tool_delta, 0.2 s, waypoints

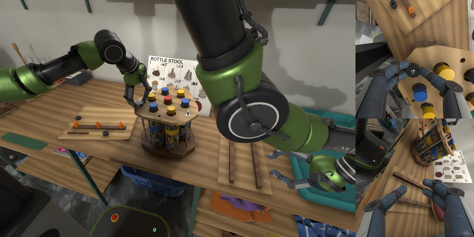R 303 426 290, -62 54 58, -3 -75 66, 32, tips 0 -25 145, 12 24 147, -12 24 147. L -150 367 541, -1 100 -1, 67 1 74, 19, tips 0 18 143, 12 -19 146, -12 -19 145. Base. Camera 604, 0 64 77, 100 0 0

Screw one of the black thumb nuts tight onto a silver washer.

R501501500500500500499t500500500i500500500m500500500 L501499499499500515506t500503500i500496500m500497500 B500500500
